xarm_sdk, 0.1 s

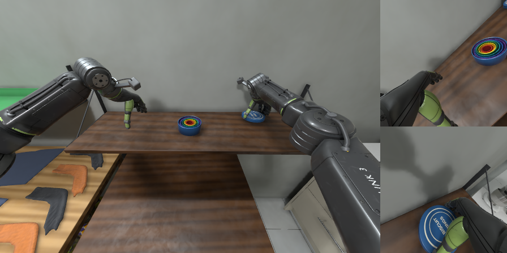R 721 -347 1096, 9 5 -99, 48 -88 0, 96, tips 15 -21 119, 21 107 124, 4 107 125, -13 102 122, -28 101 104. L 566 223 1167, -1 0 -100, -98 17 1, 96, tips 15 17 120, 21 -111 122, 4 -111 122, -13 -112 119, -28 -109 99. Base. Head 0 35. Camera 114 1 1443, 82 0 -58, 0 -100 0
right.set_servo_cartesian([720.9, -347.4, 1095.8, 180.0, -6.0, 28.7])
right.set_gripper_position(850)
right.move_thumb(14.8, -20.7, 118.5)
right.move_index(21.1, 107.2, 123.7)
right.move_middle(4.3, 106.7, 124.9)
right.move_ring(-12.6, 102.0, 121.7)
right.move_little(-27.6, 100.7, 104.2)
left.set_servo_cartesian([565.7, 222.8, 1167.1, 179.4, -0.4, -100.0])
left.set_gripper_position(850)
left.move_thumb(14.8, 17.0, 120.3)
left.move_index(21.4, -111.2, 121.5)
left.move_middle(3.7, -111.5, 122.5)
left.move_ring(-12.7, -111.6, 118.9)
left.move_little(-28.4, -108.7, 99.2)
base.move(0.0, 0.0, 0.0)
head.move(0.1, 35.0)

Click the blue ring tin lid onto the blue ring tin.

right.set_servo_cartesian([718.7, -346.3, 1100.7, 180.0, -6.0, 28.7])
right.move_thumb(13.3, -14.1, 120.4)
right.move_index(20.2, 99.0, 126.3)
right.move_middle(4.4, 103.9, 125.3)
right.move_ring(-11.9, 99.2, 122.2)
right.move_little(-27.5, 100.7, 104.2)
left.set_servo_cartesian([565.6, 222.8, 1167.0, 179.4, -0.4, -100.0])
left.move_thumb(14.7, 17.1, 120.2)
left.move_index(21.4, -111.1, 121.5)
left.move_middle(3.8, -111.9, 122.1)
left.move_ring(-12.6, -111.4, 119.0)
head.move(0.1, 35.1)
